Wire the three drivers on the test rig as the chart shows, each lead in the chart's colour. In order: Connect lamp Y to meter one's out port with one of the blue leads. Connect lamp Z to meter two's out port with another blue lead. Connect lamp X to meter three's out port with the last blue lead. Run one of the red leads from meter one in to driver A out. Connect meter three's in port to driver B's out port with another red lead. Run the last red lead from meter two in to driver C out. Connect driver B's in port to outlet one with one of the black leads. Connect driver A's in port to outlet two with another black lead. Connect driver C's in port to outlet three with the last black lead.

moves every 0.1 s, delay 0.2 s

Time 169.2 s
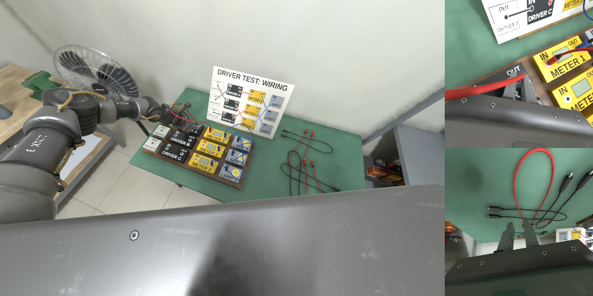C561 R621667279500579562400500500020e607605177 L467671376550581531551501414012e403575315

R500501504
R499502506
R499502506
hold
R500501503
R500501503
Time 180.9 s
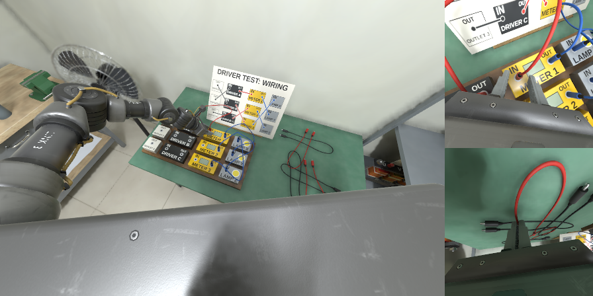C561 R620677281500577564400498502003e600612178 L484668367549582530551501414039e409573316

R494450519518501509500 L485453490500499500500e472467494
R492444521522501511500 L484449488501498499500e471463492
R491437524525500513500 L483449483
R491431526529499514500 L481450477500498499500
R491428528531498514500 L477456470499498500500
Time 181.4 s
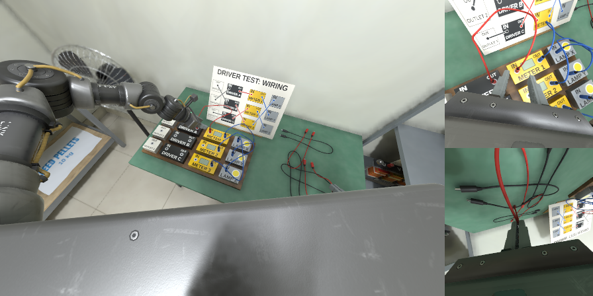C561 R617655289492557582401484502003e600608175 L477646362549582531552502415039e397557315

R490429527532497515500e485520515 L474463464498499501500
R490430525532496514500 L472470459497499502500
R492433522531495513500 L473475458497499502500
R493433519530494512500 L477480464497499502500e476480478
R494434515530493510500 L484486475e485484484
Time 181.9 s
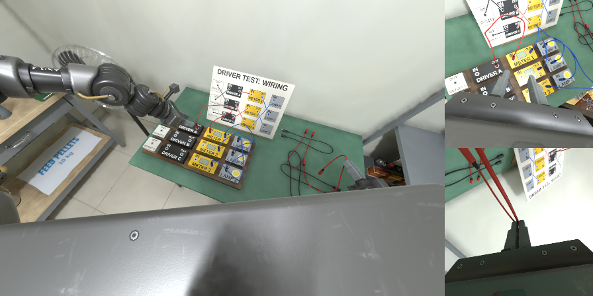C561 R613623301482512598408464487003e595615179 L467627349548582532554501416039e380541305

R495433512530492509500 L491493486
R496435509529491508500 L497499494499500501500
R496436505528491506500 L499500499
R497441502526492505500
R498446499524493504500
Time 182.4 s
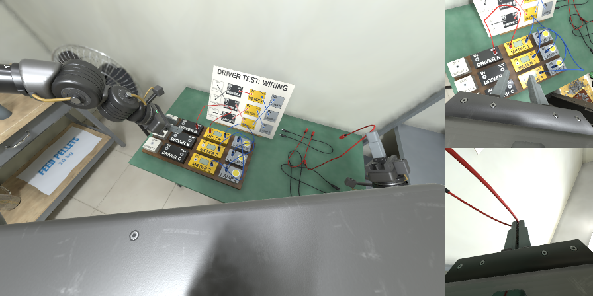C561 R609586309472454584420463453003e594628196 L458619336545584530556500417039e373534298

R498451497521493503500
R499456496519494502500
R499461496517494502500
R499467497515495502500
R499474497512496501500
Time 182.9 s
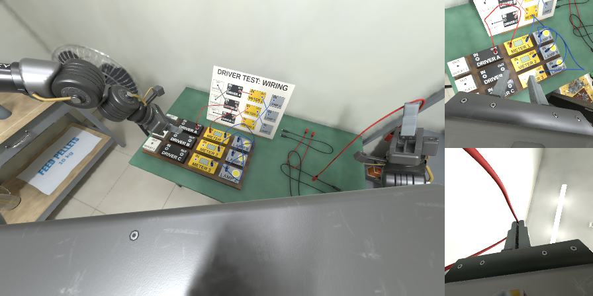C561 R608559309467424556429482432003e596636217 L458619335545584530556500417039e373534298

R500481498508498501500
R500487498505498500500
R500493498503499500500
hold
hold
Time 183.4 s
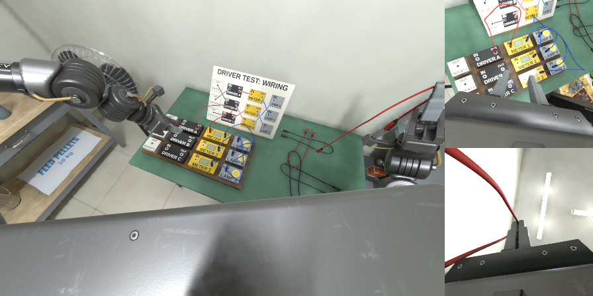C561 R608547308465414538434493426003e598638230 L458619335545584530556500417039e373534297

hold
hold
hold
R500499498
R500499497
